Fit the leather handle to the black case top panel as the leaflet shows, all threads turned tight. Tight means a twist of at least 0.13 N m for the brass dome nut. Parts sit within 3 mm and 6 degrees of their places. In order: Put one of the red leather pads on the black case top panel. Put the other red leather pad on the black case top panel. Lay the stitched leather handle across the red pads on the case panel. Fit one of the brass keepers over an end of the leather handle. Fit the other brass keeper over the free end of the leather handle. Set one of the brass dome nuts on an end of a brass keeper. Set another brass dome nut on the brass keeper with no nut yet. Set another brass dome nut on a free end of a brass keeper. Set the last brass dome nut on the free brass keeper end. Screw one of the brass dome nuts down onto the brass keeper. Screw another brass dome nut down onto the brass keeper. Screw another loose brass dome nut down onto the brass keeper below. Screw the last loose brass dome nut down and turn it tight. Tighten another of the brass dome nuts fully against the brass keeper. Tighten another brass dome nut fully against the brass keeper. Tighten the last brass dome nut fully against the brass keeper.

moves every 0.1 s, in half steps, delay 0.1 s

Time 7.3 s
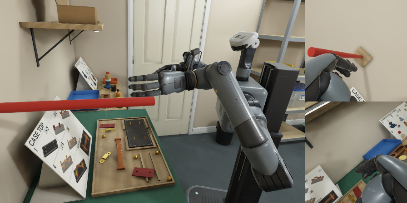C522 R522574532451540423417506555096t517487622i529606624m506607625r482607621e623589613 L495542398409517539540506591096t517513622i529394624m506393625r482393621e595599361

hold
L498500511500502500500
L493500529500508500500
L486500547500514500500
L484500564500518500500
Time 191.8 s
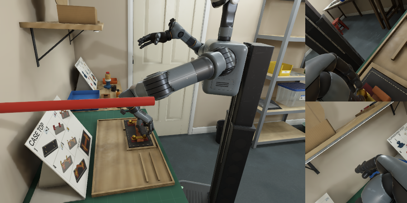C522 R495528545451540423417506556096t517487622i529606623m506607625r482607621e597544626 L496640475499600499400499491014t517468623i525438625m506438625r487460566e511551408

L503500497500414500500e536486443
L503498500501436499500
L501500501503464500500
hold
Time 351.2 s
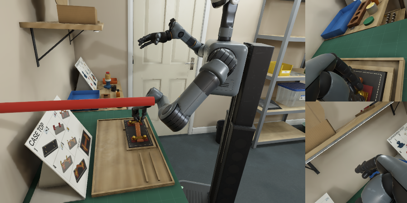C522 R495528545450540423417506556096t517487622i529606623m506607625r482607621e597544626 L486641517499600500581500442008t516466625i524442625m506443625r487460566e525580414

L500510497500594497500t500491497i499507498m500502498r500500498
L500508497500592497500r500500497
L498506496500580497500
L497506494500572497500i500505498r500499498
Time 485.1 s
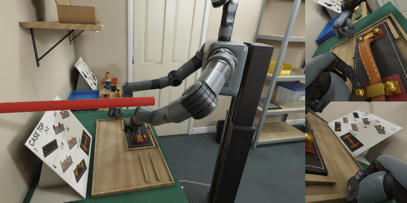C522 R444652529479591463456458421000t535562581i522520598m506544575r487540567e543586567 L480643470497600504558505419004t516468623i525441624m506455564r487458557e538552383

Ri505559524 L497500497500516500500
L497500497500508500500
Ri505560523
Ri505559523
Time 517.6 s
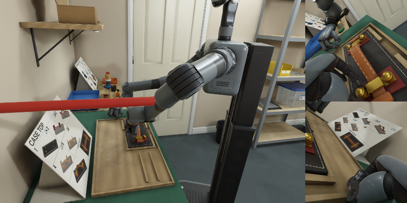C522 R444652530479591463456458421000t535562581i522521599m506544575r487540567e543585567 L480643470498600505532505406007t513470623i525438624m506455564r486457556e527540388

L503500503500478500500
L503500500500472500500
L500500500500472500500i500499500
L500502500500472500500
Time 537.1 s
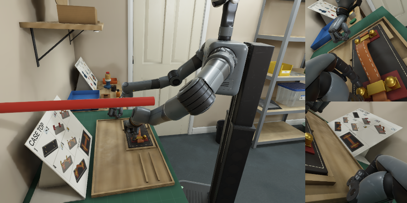C522 R444652530479591463456458421000t535562582i522521599m506544575r487540567e543586567 L480643470497600505548505413002t515466623i525440625m506455564r486458556e534548384

hold
L501500501501516499500
L501500501501528499500
L499500499500518500500t509473488i498529485
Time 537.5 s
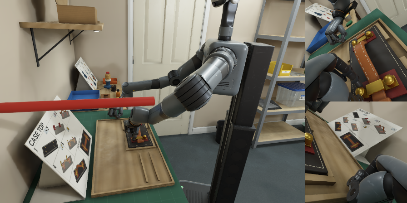C522 R444652530479591463456458421000t535562582i522521599m506544575r487540567e543585567 L480643470498600505540505409003t515466623i525440625m506455564r486458556e529542387

L500500500500506500500
hold
hold
L501502501499510499500
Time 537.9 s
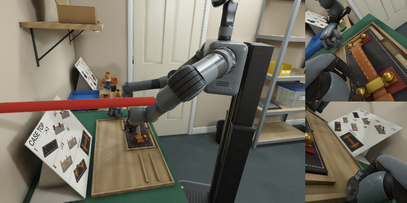C522 R444652530479591463456458421000t535562582i522521599m506544575r487540567e543585567 L480643470498600505535505407003t517467623i525440625m506455564r486458556e528541387

L503502503499520499500e459456530
Re500500497 L503500500500522500500
L501500499500514500500
Lt505472488
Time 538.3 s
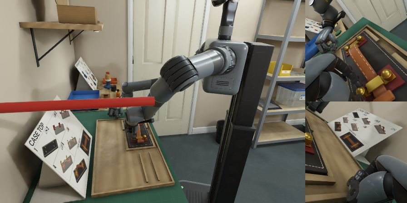C522 R444652529479591463456458421000t535562582i522521599m506544575r487540567e543585567 L480643470498600505524506403003t518467623i525440625m506455564r486458556e520532394

hold
hold
L500500500500500500500
hold
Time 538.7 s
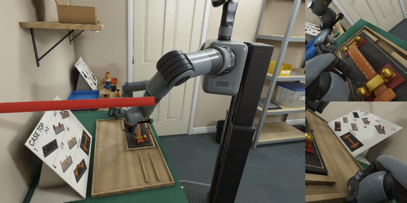C522 R444652530479591463456458421000t535562582i522521599m506544575r487540567e543585567 L480643471498600505523506403001t515465622i525440624m506455564r486458556e519531394

L501500499
hold
L500500500500500500500
hold
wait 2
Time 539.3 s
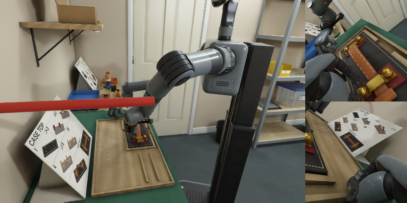C522 R444652530479591463456458421000t535562582i522521599m506544575r487540567e543585567 L479643471497600505523506403001t515465622i525440624m506455564r486458556e520532394

hold
L500500500
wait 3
Lt505484494i498518492
Lt501497499i500503499
Lt500501500i500499500
Lt500501500i500499500
Lt500501500i500499500
Lt500502500i500498500
Lt501502500
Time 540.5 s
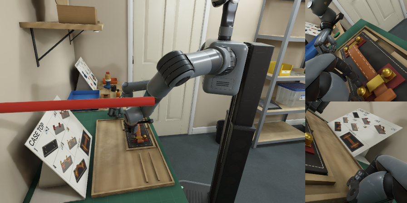C522 R444652530479591463456458421000t535562582i522521599m506544575r487540567e543585567 L480643471497600505523506403007t515469622i525437625m506455564r486458556e520532394

hold
Lt501502500m500500502r500501502
Lm500501506r500501505
Lt501502501m500500506r500500506
L504500498500500497500m500500506r500501506
L506500497m500500505r500501505
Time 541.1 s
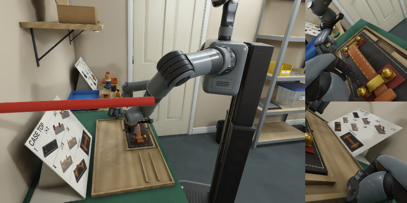C522 R444652530479591463456458421000t535562582i522521599m506544575r487540567e543585567 L480643471498600505523506403009t516471623i525436625m506456569r487458562e520531394

Li500499500m500500504r500501504
Lm500500503
L500500500
hold
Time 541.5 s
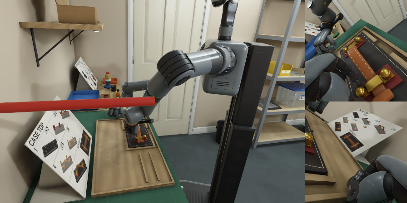C522 R444652530479591463456458421000t535562582i522521599m506544575r487540567e543585567 L480643470499600505523505403010t516472623i525435625m506456575r487460566e520531394

L500502500499498499500
L500502503499490499500
L502502504500482500500
L503500500501478501500
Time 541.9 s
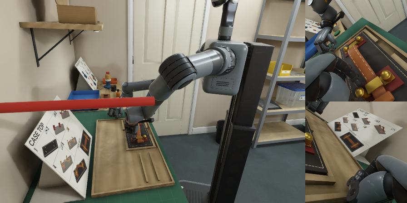C522 R444652530479591463456458421000t535562582i522521599m506544575r487540567e543585567 L481643471499600504530504405010t516472623i525435625m506456575r487459566e524537390

L501500499501474501500
L497500500501468501500
L497502500501464501500
L499502499499466501500
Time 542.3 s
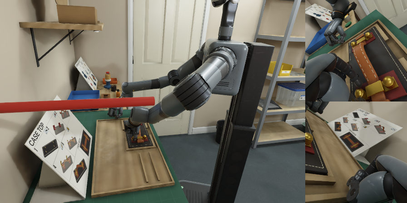C522 R444652530479591463456458421000t535562582i522521599m506544575r487540567e543585567 L481643471498600504551505414010t516472624i525435625m506456575r487459566e536550384

L500502500499478501500
L500502500501490501500
hold
hold
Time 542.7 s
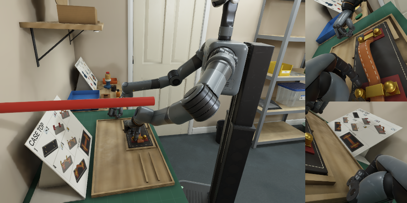C522 R444652530479591463456458421000t535562582i522521599m506544575r487540567e543585567 L481643470497600504560505420010t516472624i525435625m506456575r487459566e540554383

L499500499t501498500i500501500
L497500497t501495500i500505500
Lt500495500
Lt500501500i500505500
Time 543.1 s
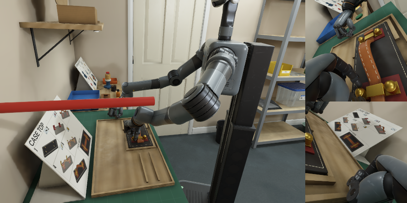C522 R444652530479591463456458421000t535562582i522521599m506544575r487540567e543585567 L481643470497600504560505420007t517470624i525438625m506456575r487459566e540554383

Lt500494498i499505498
Lt502482494i499516493m500500497r500500498
Lt503472489i498525488r500500497
Lt503478493i499519492m500500497
Lt504482494i499516493m500500497r500500497
Lt505480493i498519492m500500497r500500497
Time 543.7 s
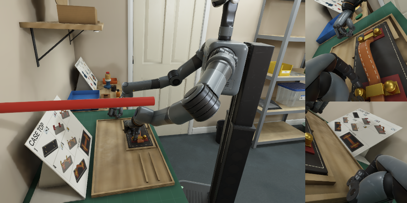C522 R444652530479591463456458421000t535562582i522521599m506544575r487540567e543585567 L481643470497600504560505420003t515468623i525440624m506456571r487459564e540554383

Lt505476491i498522490m500500497
Lt506473489i498524488m500500497r500500497
Lt506471488i498527487m500500497
Li498527486m500500497r500499497
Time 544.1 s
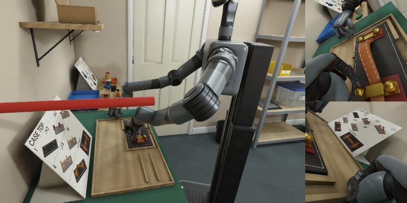C522 R444652530479591463456458421000t535562582i522521599m506544575r487540567e543585567 L481643470497600504560505420003t514467623i525440624m506456567r487459559e540554383

Lm500500497
Lt508472488r500499498
hold
hold
L497500500500516500500
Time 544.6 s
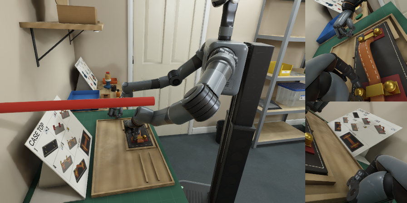C522 R444652530479591463456458421000t535562582i522521599m506544575r487540567e543585567 L481643470497600504560505420002t514467623i525441624m506456564r487458557e540554383

L497500500500528500500
L496500499500518500500
hold
hold
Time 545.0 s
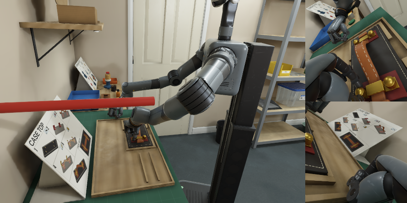C522 R444652530479591463456458421000t535562582i522521599m506544575r487540567e543585567 L480643470497600505549506413003t516467623i525440624m506456564r487458557e535549384

L500500500500516497500
L499500499500528497500
L497500497500520500500
L499498499
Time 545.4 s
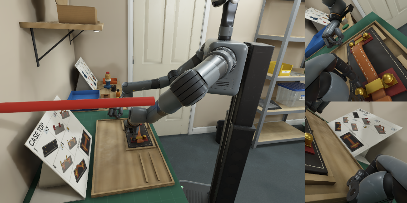C522 R444652530479591463456458421000t535562582i522521599m506544575r487540567e543585567 L480643470498600505537505407003t517467623i525440624m506456564r487458557e529542387

hold
hold
L500500500500512500500
L502500504501522499500
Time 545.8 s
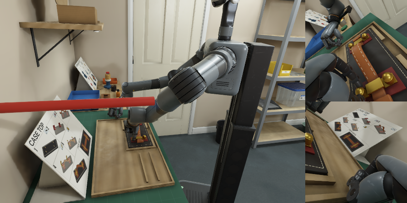C522 R444652530479591463456458421000t535562582i522521599m506544575r487540567e543585567 L480643470498600505534505406003t517467623i525440624m506456564r487458557e527540388

Rt493481507 L500500500499522499500
L499498499
hold
Rt493482506
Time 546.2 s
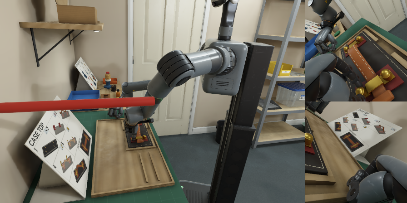C522 R444652530479591463456458421000t536562582i522521599m506544575r487540567e543585567 L480643470499600505525505403003t519467623i525440624m506456564r487458557e520532394

Ri505560523
Rt493481507i505559523 L499500499500504500500e500502500
Rt493482506 L499500499500512500500e508518494
L500500500500518500500
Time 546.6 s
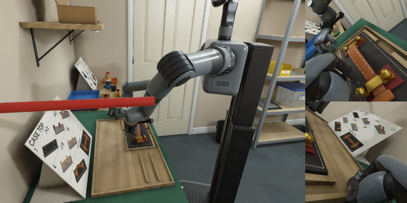C522 R444652530479591463456458421000t536562582i522521600m506544575r487540567e543585567 L480643470499600505522505402003t519467623i525440624m506456564r487458557e520533393

Rt493481507i505560522 L501498501501514499500
Rt493482506i505559523
Ri505559523
Rt493481507 L501500501500502500500
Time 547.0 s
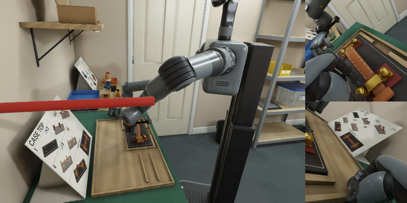C522 R444652530479591463456458421000t536562582i522521599m506544575r487540567e543585567 L480643470499600505516505401003t519467623i525440624m506456564r487458557e521535393

Rt493482506 Lt501472488m500499499r500499500
hold
Rt493481507
Rt493482506
L500500500500496500500
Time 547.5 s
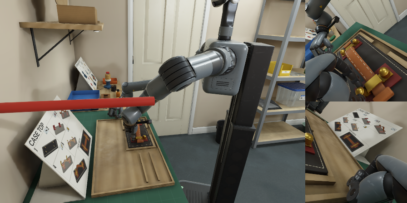C522 R444652530479591463456458421000t536562582i522521599m506544575r487540567e543585567 L480643470499600505516505401004t518467623i525440624m506455563r486457557e521535392

Rt493481507 L500500497499488501500e500490500
Rt493482506 L498500496499482501500
L500500500500478500500
Rt493481507 L501500501501474499500
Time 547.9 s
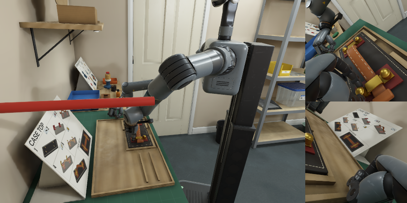C522 R444652530479591463456458421000t536562582i522521600m506544575r487540567e542585567 L480643470499600504526504404003t517467623i525440624m506455563r486457557e524536390

Rt493482506 L500500500501480501500
L499500499
Rt493481507
Rt493482506
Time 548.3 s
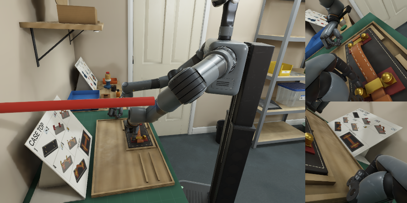C522 R444652530479591463456458421000t536562582i522521599m506544575r487540567e542585567 L480643470498600504537505407003t515467623i525440624m506455563r486457557e529542387

Lt506475490i498525488
Rt493481507 Lt502488497i499512496
Rt493482506 Lt500501500i500501500
Li500499500
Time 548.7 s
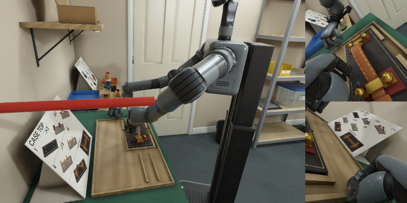C522 R444652530479591463456458421000t536562582i522521599m506544575r487540567e542585567 L480643470498600505537505407005t515468623i525439625m506455563r486457557e529542387

Rt493481507 Lt500501500i500499500
Rt493482506 Lt500501500i500498500
hold
Rt493481507 L500500500t500501499i500499499
Rt493482506
Lt501502500m500501504r500501503
Rt493481507 Li500500501m500500506r500501505
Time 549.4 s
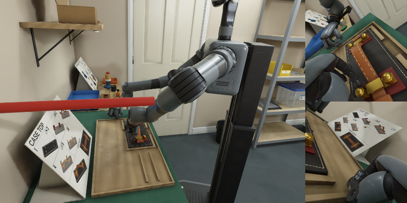C522 R444652530479591463456458421000t536562582i522521599m506544575r487540567e543585567 L480643470498600505537505407008t515470622i525436624m506455563r486457557e529542387

Rt493482506 Lt501501501i500499501m500500506r500501505
Lt501501501m500500506r500501505
Rt493481507 Lm500501505r500501505
Rt493482506 Lm500501504r500501504
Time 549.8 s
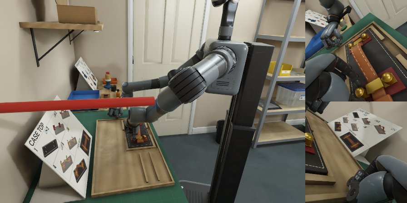C522 R444652530479591463456458421000t536562582i522521599m506544575r487540567e543585567 L480643470498600505537505407010t516472623i525436625m506456571r487459563e529542387

hold
Rt493481507
Rt493482506 Lm500500501
L499492499
Rt493481507 L500480500
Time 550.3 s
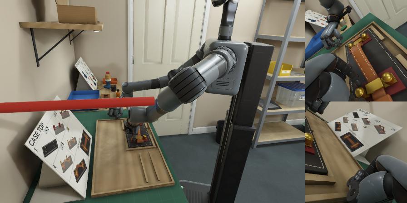C522 R444652530479591463456458421000t536562582i522521599m506544575r487540567e543585567 L480643470498600505537505407010t516472624i525435625m506456575r487460566e529541387

Rt493482506 L510474504501490499500
L523472508501476499500
Rt493481507 L537480507499464499500
Rt493482506 L547490511499454501500e567556475
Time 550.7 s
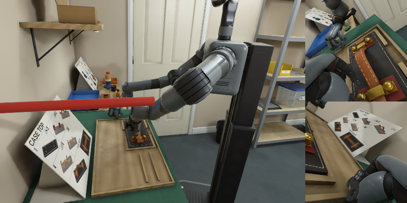C522 R444652530479591463456458421000t536562582i522521599m506544575r487540567e542585567 L484637471498600504548505412010t516472624i525435625m506456575r487460566e538545382

L549500512500452503500
Rt493481507 L544508511501458501500
Rt493482506 L533516509500470500500
L514520505500486500500
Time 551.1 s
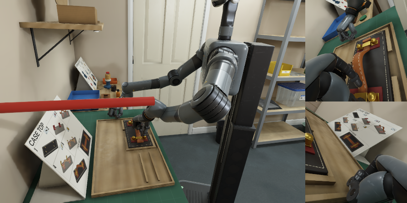C522 R444652530479591463456458421000t536561582i522521599m506544575r487540567e542585567 L494637473497600503574505433010t517472624i525435625m506456575r487460566e549557380

Rt493481507 L504518501
Rt493482506 L500510500
L500504500500500500500
Rt493481507
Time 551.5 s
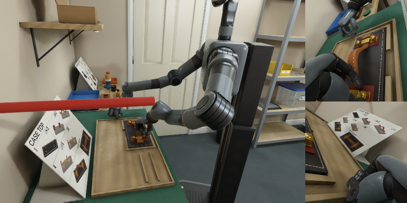C522 R444652530479591463456458421000t536561582i522521599m506544575r487540567e542585567 L495640473496600503576505435010t517472624i525435625m506456575r487460566e550560380

Rt493482506
L499502499
Rt493481507 L498506496
Rt493482506 L498510496
